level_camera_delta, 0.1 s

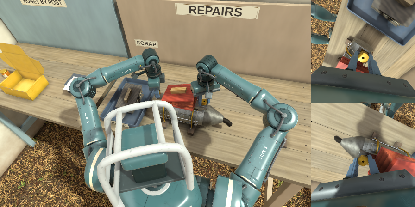R 116 745 622, -1 100 0, -98 -1 -21, 28. L -92 746 703, 1 100 0, 7 0 100, 28. Base. Camera 921, -10 76 65, 99 13 0

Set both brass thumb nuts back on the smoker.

R501502500499526500492 L499501501500525500492 B500500500
